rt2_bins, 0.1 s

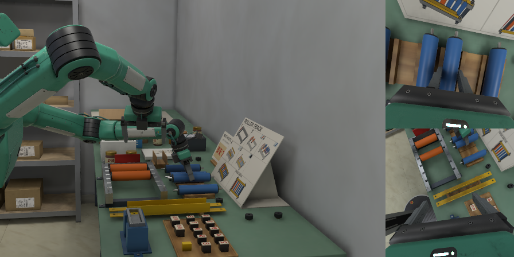R 548 -44 279, 12 51 -85, 97 -23 0, 110. L 776 300 46, 34 0 -94, 1 -100 1, 37. Base. Camera 380 -1532 600, 21 96 -19, 98 -21 3

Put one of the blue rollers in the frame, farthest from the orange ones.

0 128 128 128 128 128 128 0 128 128 144 128 128 128 192 128 128 128
